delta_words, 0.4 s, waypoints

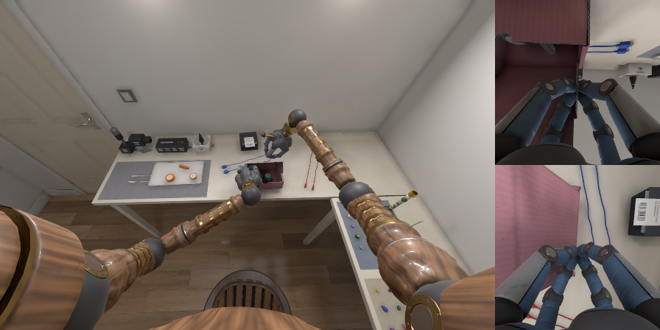R 127 788 675, -36 93 3, 57 19 80, 1, tips 0 -11 180, 12 0 180, 0 11 180, -12 0 180. L -1 804 568, -5 56 82, -65 60 -46, 5, tips 0 12 179, 12 -1 179, 1 -13 179, -12 0 178. Base. Camera 944, 0 80 60, 100 0 0

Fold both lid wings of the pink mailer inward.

R left 48 down 9 near 17 tipnear 5 cw 4 tipleft 5 close 1t500505497i494500496m501493496r506500496 L right 0 tipaway 0 close 5t502495497i493501496m498509495r503498498 B500500500
